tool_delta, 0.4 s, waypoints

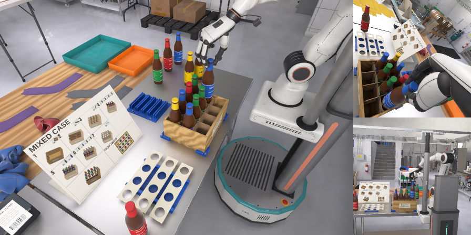R 156 527 868, -2 100 -1, -96 -2 -27, 20, tips 22 48 175, 33 89 177, 8 89 177, -14 61 79, -31 60 72. Base. Camera 859, 0 71 70, 100 0 0

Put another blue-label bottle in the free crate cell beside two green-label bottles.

R500499562499500500485t501526490i498486496m499487495r500500499l501499500 B500500500
